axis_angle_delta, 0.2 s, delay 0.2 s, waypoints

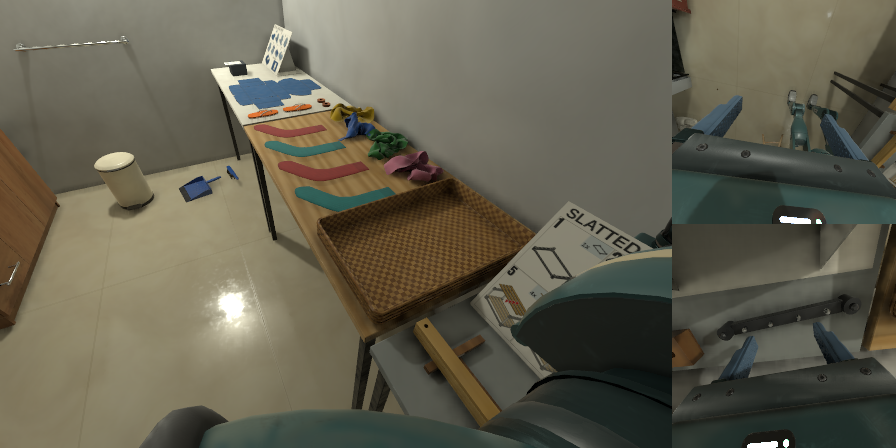R 155 -745 897, 0 0 -100, 100 10 0, 78. L 399 318 1144, 0 0 -100, 0 -100 0, 110. Base. Camera 105 -36 1408, 67 -32 -67, -43 -90 0

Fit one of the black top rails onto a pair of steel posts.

right position: 0.0 0.0 -4.3
left position: 0.0 0.0 0.0
base: -0.1 0.0 0.0
